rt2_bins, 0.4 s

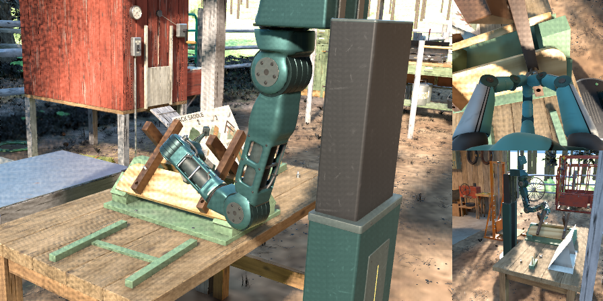R 457 -220 168, 3 -70 -71, -72 48 -50, 0, tips 0 -9 144, 6 3 143, -5 3 143. Base. Camera -493 1002 641, 56 -79 -25, -81 -59 4

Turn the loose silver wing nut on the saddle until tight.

0 125 118 120 129 118 117 210 128 110 139 151 141 145 105 141 145 128 128 128
